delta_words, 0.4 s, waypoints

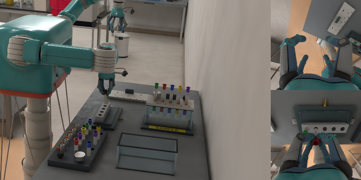R -95 615 1557, 0 100 -1, -79 0 -61, 10, tips 0 -12 122, 11 0 123, 0 12 122, -13 0 123. L -78 387 1970, -1 100 0, 89 1 -46, 71, tips 0 42 123, 42 0 123, 0 -42 123, -42 0 123. Base. Camera 1555, 3 36 93, 100 -8 0

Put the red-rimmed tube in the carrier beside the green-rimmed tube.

R down 32 tipaway 0 close 10t500512493i481500489m500481488r520500488 L right 0 open 1t500501500i500500500m500500500r499500500 B500500500
